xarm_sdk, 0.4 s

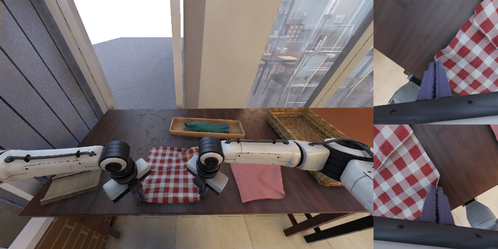R 361 -63 14, 0 0 -100, -66 -75 0, 3. L 345 180 14, -1 0 -100, 75 -66 -1, 3. Base. Head 0 40. Camera 153 -1 538, 77 0 -64, 0 -100 0
right.set_servo_cartesian([360.9, -63.1, 14.4, 180.0, 0.1, -41.6])
right.set_gripper_position(19)
left.set_servo_cartesian([344.6, 180.2, 14.0, -179.7, 0.1, 48.5])
left.set_gripper_position(18)
base.move(0.0, 0.0, 0.0)
head.move(-0.1, 40.0)

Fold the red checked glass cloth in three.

right.set_servo_cartesian([367.0, -63.4, 20.4, 180.7, 1.4, -44.6])
right.set_gripper_position(27)
left.set_servo_cartesian([351.6, 180.6, 19.0, -181.0, 1.7, 51.5])
left.set_gripper_position(27)
base.move(0.3, 0.0, 0.0)
head.move(-0.1, 39.9)
